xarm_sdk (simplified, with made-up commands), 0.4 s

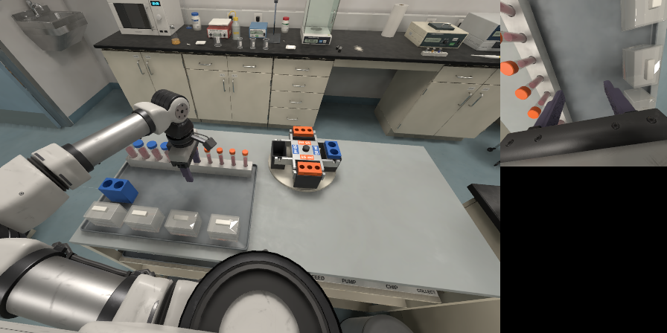R 612 230 137, -1 0 -100, -100 -1 1, 68. Base. Head 6 50. Camera 247 8 610, 64 7 -77, 11 -99 0
arm.set_servo_cartesian([612.0, 229.7, 137.1, 179.7, -0.1, -89.6])
arm.set_gripper_position(524)
base.move(0.0, 0.0, 0.0)
head.move(6.0, 50.1)

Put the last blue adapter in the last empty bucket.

arm.set_servo_cartesian([591.3, 330.0, 129.8, 179.7, 0.2, -89.5])
base.move(0.0, -0.1, 0.0)
